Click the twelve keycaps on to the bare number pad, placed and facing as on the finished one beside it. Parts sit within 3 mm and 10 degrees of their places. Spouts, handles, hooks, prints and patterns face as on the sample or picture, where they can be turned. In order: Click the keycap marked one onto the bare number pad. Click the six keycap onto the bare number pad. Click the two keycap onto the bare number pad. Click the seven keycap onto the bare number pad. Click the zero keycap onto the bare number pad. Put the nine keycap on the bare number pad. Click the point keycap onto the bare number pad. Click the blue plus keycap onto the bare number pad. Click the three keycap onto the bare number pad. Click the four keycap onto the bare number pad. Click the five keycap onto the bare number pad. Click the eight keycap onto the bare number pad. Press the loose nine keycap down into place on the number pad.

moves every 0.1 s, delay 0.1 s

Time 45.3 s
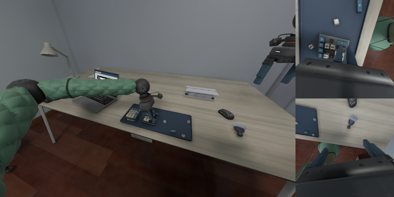C532 R623539345500600500600500506110e682505235 L504609368527596490465500406013e367550344

L500500499
L500503500
L500507501
L500508500
L500507499
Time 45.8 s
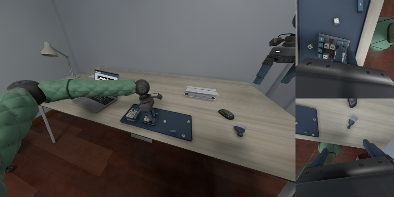C532 R623539345500600500600500506110e682505235 L504611368527596490465500406013e367552344

L500505499
L499504499
L499506499e503503502
L499509499e503504502
L499513499
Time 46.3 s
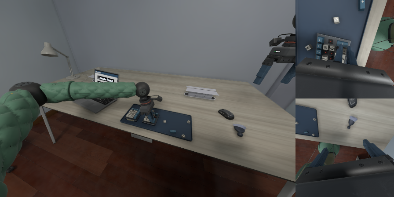C532 R623540345500600500600500506110e682505235 L504614368527596490465500406013e367553344

L499516499
L499517499
hold
hold
hold
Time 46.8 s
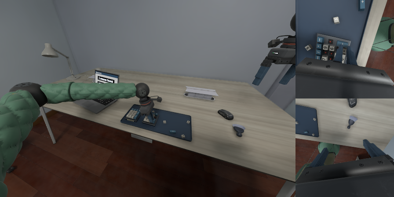C531 R623540345500600500600500506110e682505236 L504615369528595490465501406013e367554345

L499510499
L499504499
L499501499
L499499499501499501510
L499499499501499501509
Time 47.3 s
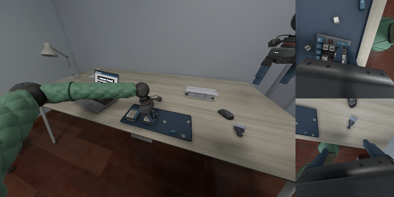C532 R623540345500600500600500506110e682505235 L504614368528595490465500406013e367553344

hold
hold
L500498498
L502495498
L506492496500499500500
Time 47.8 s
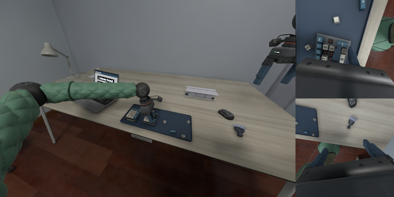C532 R623540345500600500600500506110e682505235 L505614368527596490466500406022e367553344

L517489490500496500500e514492508
L529487483500492500504
L540490477500489500500
L548495473500488499500
L547501473500488499500e545496519
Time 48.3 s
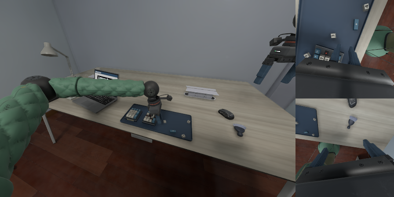C532 R623539345500600500600500506110e682505235 L519609360528596494478500402026e377548349

L544504474500488500500e546496518
L533504481500491500500e536498513
L522504487500494499500
L510502493
hold
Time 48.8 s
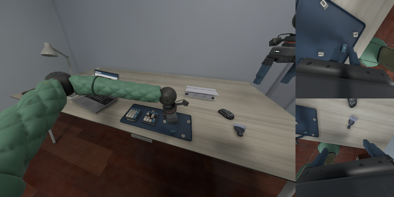C532 R622539344500600500600500506110e681504235 L537611350529596498494500400026e396545356

hold
hold
L499504500
L499509500500501500500
L499512500
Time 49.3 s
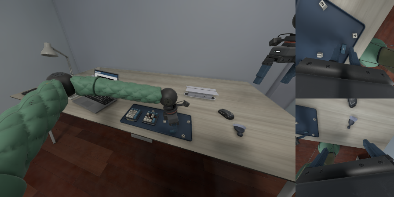C532 R622539345500600500600500506110e681504235 L537613350529596498494500400026e396546357

L499511499500501500500
L499509499
L499505499500500500474
hold
hold
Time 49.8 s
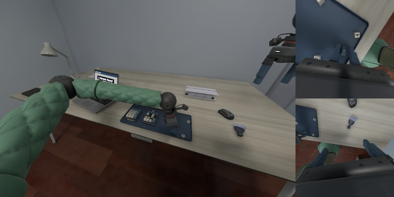C532 R622539344500600500600500506110e681504235 L537618350529596498493500400016e396550357

hold
L499498500
L498494501501499500500
L496488504501495500500
L489481511500485500500e492487496
L482477520500475500500e486483494
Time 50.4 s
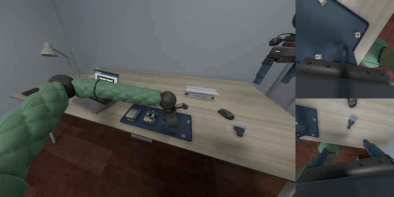C532 R622539344500600500600500506110e681504235 L537616351529596499496500400013e396548356

L476478527500466500500e481482492
L472482532500460500500e481483492
L470492533500458500500e485490493
L469496535501457500500e487491494
L470501532501459500500
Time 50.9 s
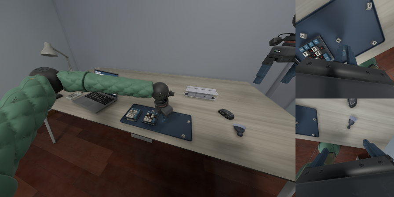C532 R622539345500600500600500506110e682504235 L524607366524596516556500417013e386539352

L472502530500461500500
L479503522500471500500
L485502514500481500500
L492500506500490500500
L497499501
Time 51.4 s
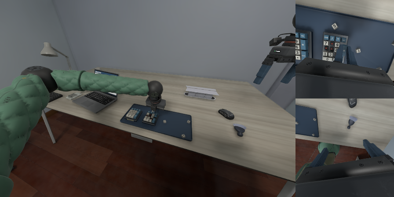C532 R622539344500600500600500506110e682504235 L511609380511596527593500464013e382538350

hold
hold
hold
L499504499e504501502
L499508499
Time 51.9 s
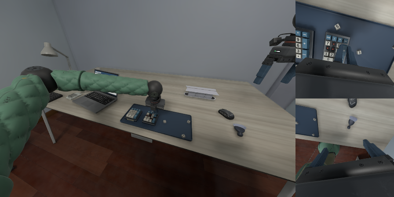C532 R622539344500600500600500506110e682504235 L511609381510596527594500465013e382538350

L499508499
L499506499501500500500
hold
L500500499500500500510
L500499499500500500506
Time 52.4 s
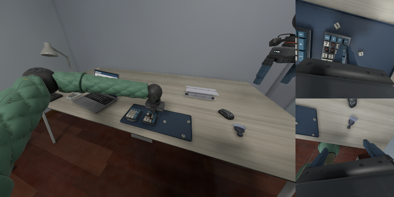C532 R622540344500600500600500506110e682505235 L511613381510596528594500465013e382539350

hold
hold
hold
L499497500
L499495499500500500481
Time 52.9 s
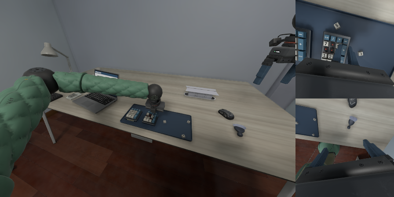C532 R622540345500600500600500506110e682505235 L511613381510596528594500465019e382539351

L499495499
hold
hold
hold
L499501499
L499504499
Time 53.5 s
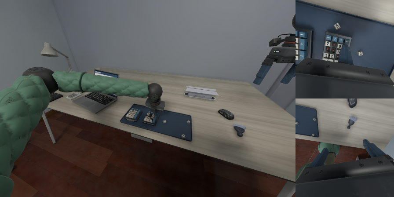C532 R622540344500600500600500506110e682505235 L511612381510596528594500465000e382539350

L499507499
L500509499
L500513499
L500516499
L500517499
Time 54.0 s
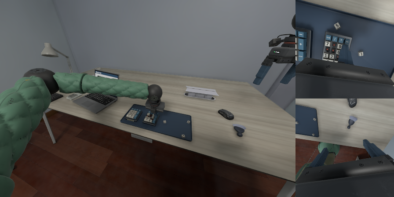C531 R622540345500600500600500506110e682505236 L511613381510595528594501465000e382540351

hold
hold
hold
L500508499
L500500499
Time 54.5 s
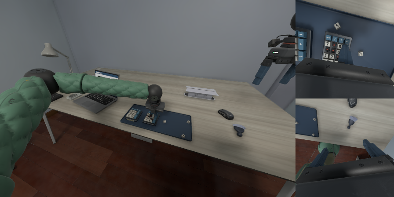C531 R623540345500600500600500506110e682505236 L511613382510595528594501465000e382540352

L501496498499499500500e503497501
L504493497500497499500
L511489493501491499500
L519488489501484500526
L525494486500480500500
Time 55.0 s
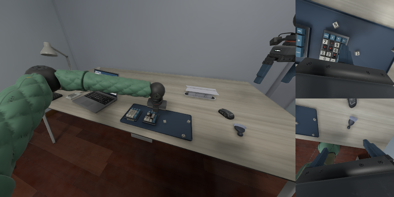C532 R622539344500600500600500506110e682504235 L515610379508595529597500474000e385537351

L526501486500479500500
L521504489500482500500e535501511
L514504492500487500500e527502508
L506502495e513501504
Le506503502
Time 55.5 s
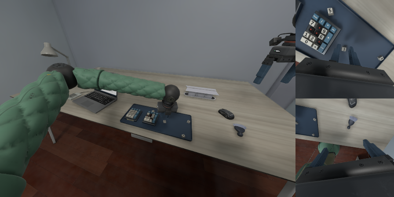C532 R622539344500600500600500506110e681504235 L525611374498596529600501505026e401536357

hold
hold
L500504500
L500509500
L499512499
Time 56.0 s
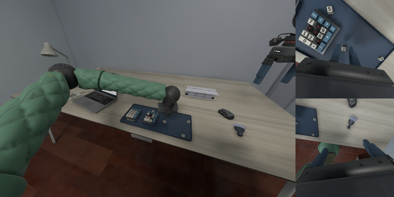C532 R622539344500600500600500506110e681504235 L526613374498596529600500504026e402536357

L499512499500499499500
L499509499
L499505499500500500474
hold
hold
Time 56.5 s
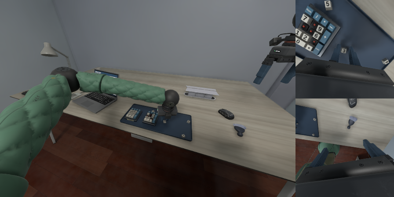C532 R622539344500600500600500506110e681504235 L526618374499596529600500505026e403540358

hold
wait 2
L499498500
L497494500500501500500
L493488500500503500500
L482481500500509500500
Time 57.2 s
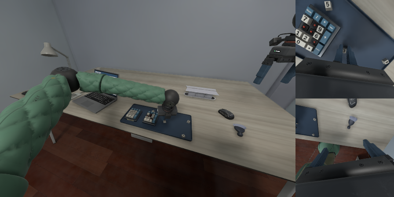C532 R622539344500600500600500506110e681504235 L525617374499596529600500504013e402540358

L471477502500516500500e464490488
L462480503500520499500e455493483
L460487502500521500500e452497481
L467495501500517500500
L478499501500512500500
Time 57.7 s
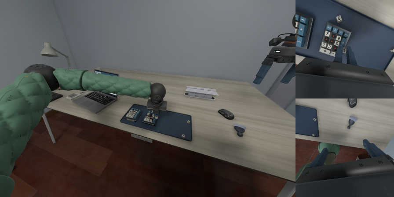C532 R622539344500600500600500506110e682504235 L510609375507596528597500476013e382536350

L489501501500506500500
hold
hold
hold
L500503498500501500500
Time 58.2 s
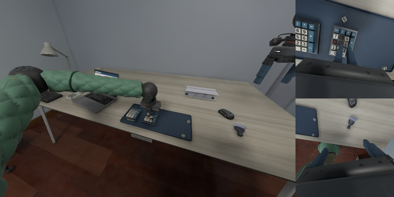C532 R623539345500600500600500506110e682505235 L505609376510596527594500466013e375537347

L501508497
L501509498
L500506499
hold
L499500499500500500510
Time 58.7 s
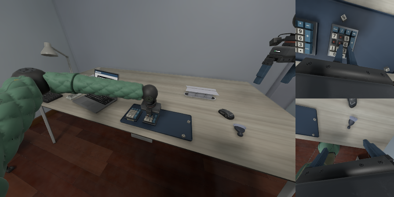C532 R622539345500600500600500506110e682504235 L505612375510596527594500465013e376539347

L499499499500500500506
hold
hold
hold
L499497499
L499495499501500500481
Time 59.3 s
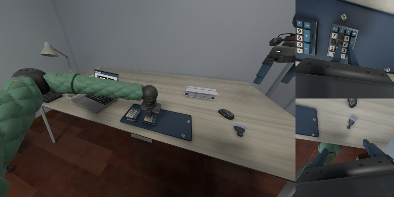C532 R622539345500600500600500506110e682504235 L505613375510596527594500465019e376539347

L500495499
hold
hold
hold
L499501499
L499504499
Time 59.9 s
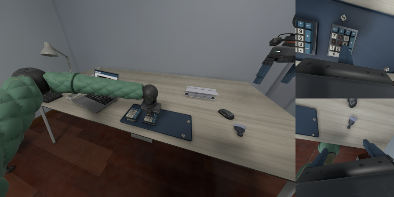C532 R622539345500600500600500506110e682504235 L505611375510596528594500465000e376538347

L499507499
L499509499
L499513499e504507503
L499516499
L499517499
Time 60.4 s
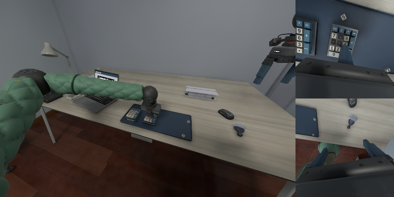C531 R622539345500600500600500506110e682505235 L505613376511595529594500465000e376540348

hold
hold
hold
L499508499
L499500499
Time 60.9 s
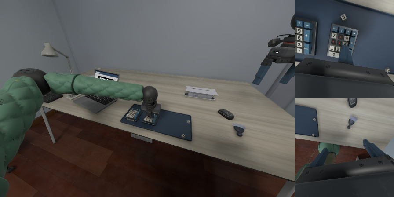C531 R623540345500600500600500506110e682504236 L505613376511595529594500465000e376539348

L501496498
L505493495500498500500
L517489486500493500500
L529487477500487500526e536489515
L540491470500483500500e551489519
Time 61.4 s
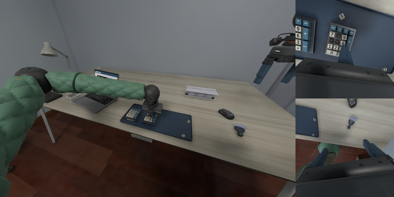C532 R623539345500600500600500506110e682504235 L509611373509596528595500469000e380538349

L546495465500481500500e561494521
L548498464500480500500e566499520
L547499465500480500500e569498516
L547503464500480500500
L542504467500481499500
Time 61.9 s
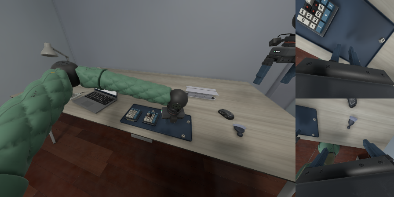C532 R622539345500600500600500506110e681504235 L532609356499596529600500503026e410533358

L533505474500485499500
L520504484500491500500
L509502491500496500500
hold
hold
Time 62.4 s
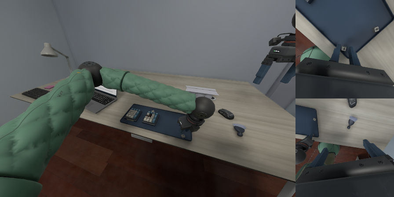C532 R622539345500600500600500506110e681504235 L547611345492596528597501526026e431535361

hold
L500504500500501500500
L500510500500502499500
L499513500500503499500
L499513500
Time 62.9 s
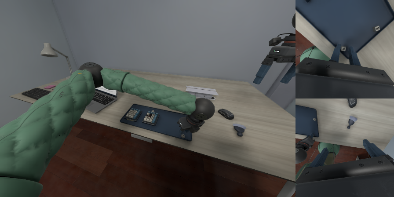C532 R622539345500600500600500506110e681504235 L547614345493596528597500524026e432537361

L499509499500501500500e503505501
L499505499500501500474
L500501499
L500500499
hold
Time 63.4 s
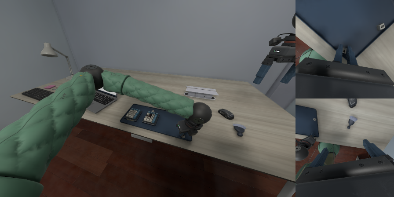C532 R622539344500600500600500506110e681504235 L547618345494596528598500522014e432539362

L499499499
L498494500
L496488501
L487481508500504500500
L476477517500508500500
L464477527500511500500
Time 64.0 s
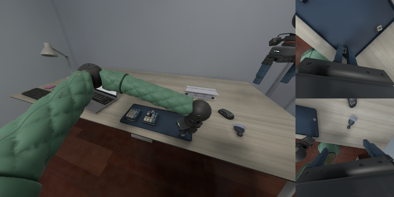C532 R622539344500600500600500506110e681504235 L545614346494596529598500520013e428536361

L457482532500514500500e445493491
L453490535500516500500e441497488
L451496536501516500500
L451499536501516500500
L451499537500516500500
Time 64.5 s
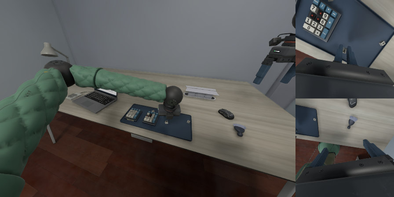C532 R622539345500600500600500506110e681504235 L523607364502596529600500494013e398533355

L453501536500516500500e450509481
L457502532500514500500e458508482
L466502525501511500500e469509486
L478502515501507500500e483508492
L489501507500504501500e493503497
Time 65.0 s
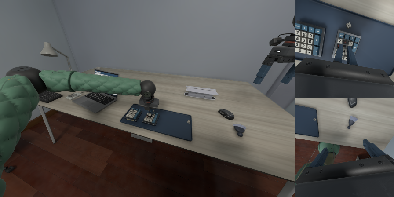C532 R622539345500600500600500506110e682505235 L501608381510596527595499468013e372537345

hold
hold
L499498499
L499499499
L499503499
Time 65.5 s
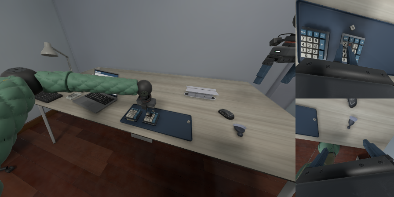C532 R623539345500600500600500506110e682505235 L498609383510596527594500465013e370538344

L499507499501501499500
L499508499
L499507499
L499505499
L499505499
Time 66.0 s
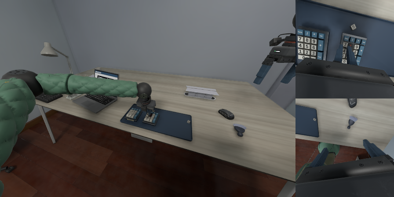C532 R622539345500600500600500506110e682504235 L498612383511595528593500464013e369540344

L499506499
L499509499
L499513499
L499516499
L499517499
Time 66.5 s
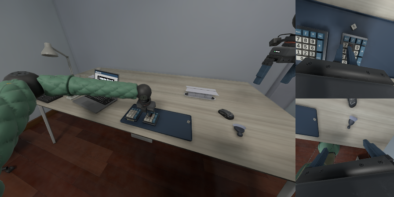C531 R623539345500600500600500506110e682505236 L498614384511595529593500464013e369542345

hold
hold
hold
L499510499
L499504499
